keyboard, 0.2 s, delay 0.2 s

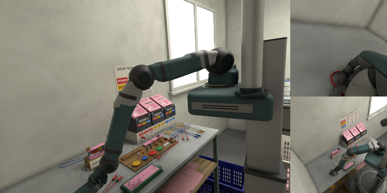R -310 532 490, -9 94 -34, -98 -3 17, 5, tips 18 33 105, 18 62 108, 7 43 74. Camera 527, -2 18 98, 99 10 0

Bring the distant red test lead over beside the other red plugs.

> x5 thumb 0 1 -1 index 0 -1 0
